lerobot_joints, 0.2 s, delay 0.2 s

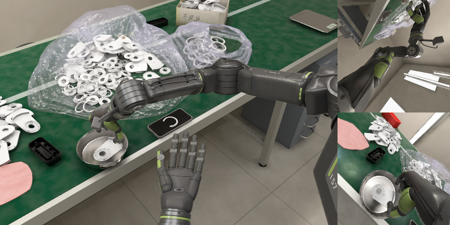R joints 71 35 -65 80 37 -87 68, 631 -263 62, 0 -1 -100, 85 -52 0, 36, tips 15 12 112, 15 82 113, 6 44 74, -10 40 66, -21 39 60. L joints 28 14 -36 103 129 -42 111, 425 -81 257, 11 -47 88, 14 88 45, 28, tips 56 -104 74, 26 -141 101, 5 -153 102, -17 -144 97, -39 -123 85. Torso joints 286. Camera 381 359 725, 8 -75 -66, -99 -11 0
{"right_j1.pos": 70.6, "right_j2.pos": 35.3, "right_j3.pos": -64.8, "right_j4.pos": 79.8, "right_j5.pos": 36.7, "right_j6.pos": -87.2, "right_j7.pos": 68.1, "right_grip.pos": 37, "right_thumb_x.pos": 15.4, "right_thumb_y.pos": 12.1, "right_thumb_z.pos": 111.8, "right_index_x.pos": 15.2, "right_index_y.pos": 81.8, "right_index_z.pos": 113.2, "right_middle_x.pos": 5.9, "right_middle_y.pos": 43.9, "right_middle_z.pos": 74.3, "right_ring_x.pos": -9.9, "right_ring_y.pos": 40.1, "right_ring_z.pos": 66.4, "right_little_x.pos": -21.4, "right_little_y.pos": 39.0, "right_little_z.pos": 59.7, "left_j1.pos": 27.5, "left_j2.pos": 13.8, "left_j3.pos": -36.5, "left_j4.pos": 103.1, "left_j5.pos": 129.5, "left_j6.pos": -41.9, "left_j7.pos": 111.3, "left_grip.pos": 29, "left_thumb_x.pos": 55.5, "left_thumb_y.pos": -103.8, "left_thumb_z.pos": 74.1, "left_index_x.pos": 26.2, "left_index_y.pos": -140.6, "left_index_z.pos": 100.7, "left_middle_x.pos": 4.7, "left_middle_y.pos": -153.1, "left_middle_z.pos": 102.2, "left_ring_x.pos": -17.3, "left_ring_y.pos": -144.4, "left_ring_z.pos": 97.5, "left_little_x.pos": -39.5, "left_little_y.pos": -123.2, "left_little_z.pos": 84.9, "t1.pos": 286.4}

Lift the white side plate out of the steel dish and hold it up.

{"right_j1.pos": 70.8, "right_j2.pos": 35.3, "right_j3.pos": -64.7, "right_j4.pos": 79.8, "right_j5.pos": 36.9, "right_j6.pos": -87.5, "right_j7.pos": 68.1, "right_grip.pos": 38, "right_thumb_x.pos": 15.4, "right_thumb_y.pos": 11.9, "right_thumb_z.pos": 111.8, "right_index_x.pos": 15.2, "right_index_y.pos": 82.0, "right_index_z.pos": 113.2, "right_middle_x.pos": 5.9, "right_middle_y.pos": 44.0, "right_middle_z.pos": 74.3, "right_ring_x.pos": -9.9, "right_ring_y.pos": 40.1, "right_ring_z.pos": 66.5, "right_little_x.pos": -21.1, "right_little_y.pos": 39.0, "right_little_z.pos": 60.2, "left_j1.pos": 27.5, "left_j2.pos": 13.7, "left_j3.pos": -36.7, "left_j4.pos": 103.3, "left_j5.pos": 129.6, "left_j6.pos": -41.7, "left_j7.pos": 111.9, "left_grip.pos": 29, "left_thumb_x.pos": 56.4, "left_thumb_y.pos": -104.4, "left_thumb_z.pos": 74.1, "left_index_x.pos": 26.5, "left_index_y.pos": -143.2, "left_index_z.pos": 97.0, "left_middle_x.pos": 4.8, "left_middle_y.pos": -153.2, "left_middle_z.pos": 102.1, "left_ring_x.pos": -17.2, "left_ring_y.pos": -144.5, "left_ring_z.pos": 97.4, "left_little_x.pos": -39.5, "left_little_y.pos": -123.2, "left_little_z.pos": 84.9, "t1.pos": 286.4}
